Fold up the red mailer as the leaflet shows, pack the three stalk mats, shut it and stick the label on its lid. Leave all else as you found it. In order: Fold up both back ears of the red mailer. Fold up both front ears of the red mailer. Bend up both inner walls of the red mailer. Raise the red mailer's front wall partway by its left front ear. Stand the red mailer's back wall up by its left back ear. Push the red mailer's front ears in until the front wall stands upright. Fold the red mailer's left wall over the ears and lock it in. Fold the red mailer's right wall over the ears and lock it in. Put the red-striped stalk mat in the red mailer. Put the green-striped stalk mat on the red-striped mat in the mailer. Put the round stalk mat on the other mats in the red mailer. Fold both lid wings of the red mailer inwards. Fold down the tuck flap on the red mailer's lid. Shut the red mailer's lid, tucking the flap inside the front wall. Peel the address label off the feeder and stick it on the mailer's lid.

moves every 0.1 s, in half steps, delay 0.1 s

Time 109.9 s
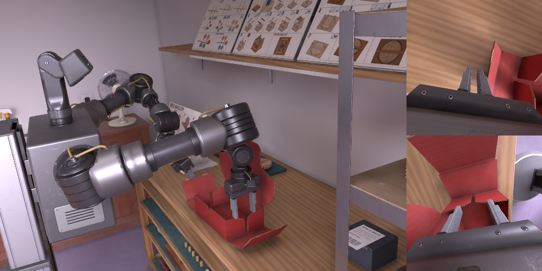C518 R521662532501600501412501453059e516568476 L479666615540590517546496411013e429570650

L534510452459500483540e448544536
L530494450456502484528e441538535
L530482450455504483500
L534478443452504484500
L537478436454506485500
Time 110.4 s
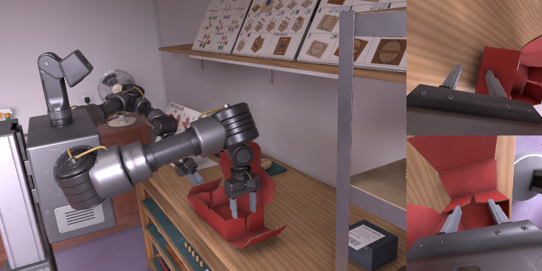C518 R521662532500600500412499453061e516568476 L486667604553584485543459420056e416582659

L543484434459506488500
L548488433469506491500
R501524498 L549492435487504498500
L542496436506502505500e582482459
Re503512504 L532504451524500515500e600452441
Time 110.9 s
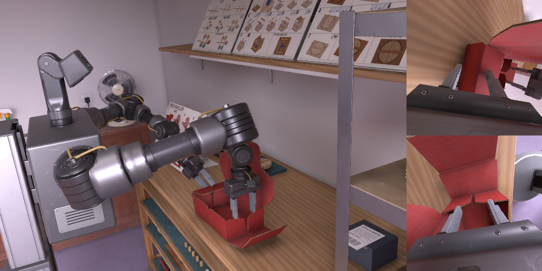C518 R521662532501600500412501453059e516568476 L495662589559570459534433434056e417590659

L518512469536500521497e605434428
L512520486543500522500
L506530496544498523500
L504538500546498524497
L503544504544500525491
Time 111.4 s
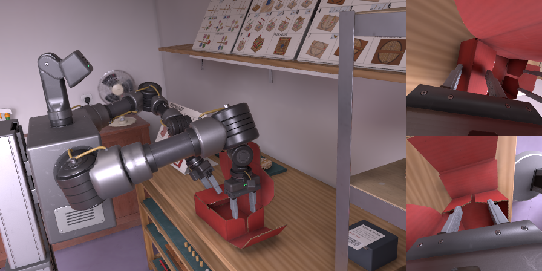C518 R521662532501600500411501453058e516568476 L500665579546587482542460419053e442577641

L502546505540500523500
L502546505533500519496
L501536507525498513500
L501526507518498509490
L500512509511500505479
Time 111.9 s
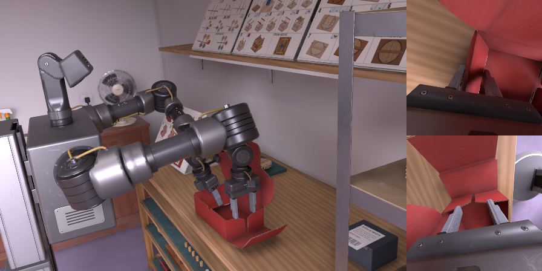C518 R521662532501600500411501454058e516568476 L500674580531594511547495412041e458575619

L500506509504500502490
L501504507498500499490
L498504513500500500490
L496504516499500502490
L496502516
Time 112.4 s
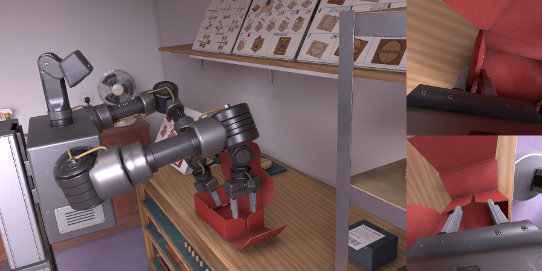C518 R521662532501600501411501454058e516568476 L499675582530594515547499412026e459575617

L498502513502500501490
hold
L501502507502500501494
hold
hold
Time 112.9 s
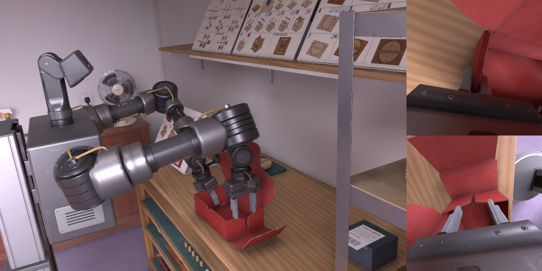C518 R521662532501600500411501454058e516568476 L499675583529594515547499412012e458575618

L501504507e501494498
L502512505
L502522505
L502530505
L502538505
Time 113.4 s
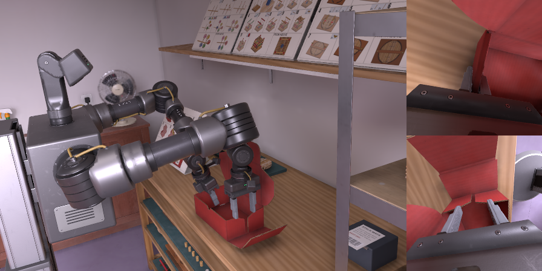C518 R521662532501600500411501454058e516568476 L499676583530594515547499412010e459575618

L502540505
L503544504
L504540506
hold
hold
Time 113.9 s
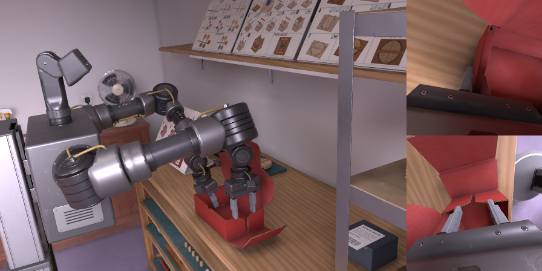C518 R521662532501600501411501454059e516568476 L498679583526596514547500412010e459577618

hold
R504490493499498502492 L508526506
R508460484497494501460 L509518505
R520456465497476492460 L509516505
R526470446497454485472e497454458
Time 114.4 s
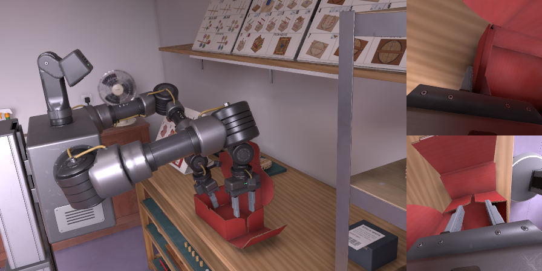C518 R522658530500600500412500452042e516566474 L498679583525596513547500412010e459577618

R529486434494442481500
R534490434494440481500
R534494434493440483500
R534494434494440481500
R535496437494440481500
